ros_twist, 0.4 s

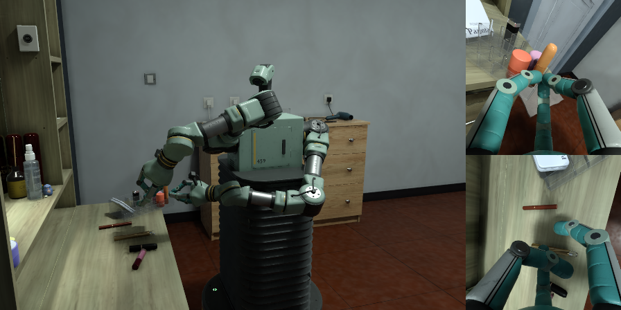R 307 -515 113, -39 -50 -77, 32 71 -63, 36, tips 0 28 102, 22 12 147, -22 12 147. L 100 -387 45, -64 -75 -13, -48 27 83, 2, tips 0 7 146, 10 -5 148, -8 -4 148. Camera 1462 -541 488, -94 26 -21, 27 96 -1

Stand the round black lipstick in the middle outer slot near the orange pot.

right_twist: {linear: {x: 0.220, y: 0.003, z: -0.077}, angular: {x: 0.30, y: -0.27, z: 0.70}}
right_gripper: {position: 0.035}
right_thumb: {thumb_x: 0.000, thumb_y: 0.000, thumb_z: 0.000}
right_index: {index_x: 0.000, index_y: 0.000, index_z: 0.000}
right_middle: {middle_x: 0.000, middle_y: 0.000, middle_z: 0.000}
left_twist: {linear: {x: 0.000, y: 0.000, z: 0.000}, angular: {x: 0.00, y: 0.00, z: 0.00}}
left_gripper: {position: 0.000}
left_thumb: {thumb_x: 0.000, thumb_y: 0.000, thumb_z: 0.000}
left_index: {index_x: 0.000, index_y: 0.000, index_z: 0.000}
left_middle: {middle_x: 0.000, middle_y: 0.000, middle_z: 0.000}
